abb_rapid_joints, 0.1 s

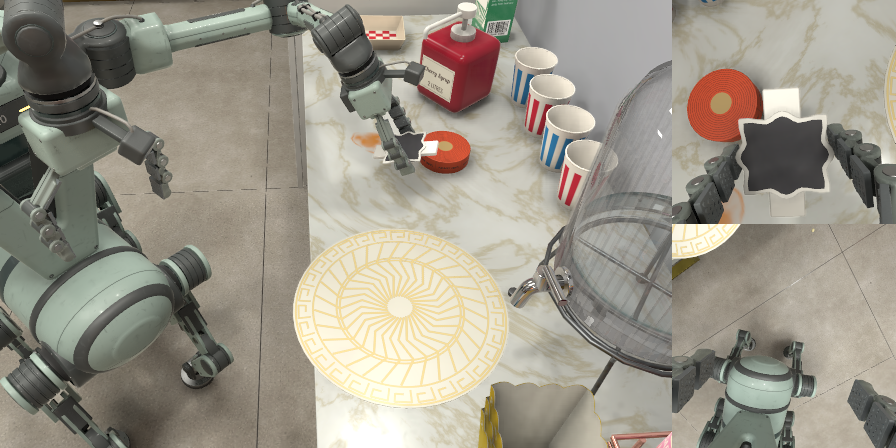R joints 137 20 -106 84 133 -96 61, 489 -28 224, 0 0 -100, 0 -100 0, 116. L joints 82 72 -62 107 66 -101 62, 563 453 76, 37 31 -88, 58 -82 -5, 79. Torso joints 158. Camera 976 -204 702, -45 52 -73, 76 66 0
T_ROB_R: MoveAbsJ [136.8,19.6,-106.1,84.3,133.1,-96.4,60.8], vmax, fine, tool0;
T_ROB_R: g_MoveTo 116.0;
T_ROB_L: MoveAbsJ [82.3,72.3,-61.7,107.1,66.0,-101.2,61.6], vmax, fine, tool0;
T_ROB_L: g_MoveTo 79.3;
Set_torso [157.9];

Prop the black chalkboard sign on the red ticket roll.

T_ROB_L: MoveAbsJ [79.3,78.6,-61.3,109.7,64.2,-97.5,65.4], vmax, fine, tool0;
T_ROB_L: g_MoveTo 69.6;
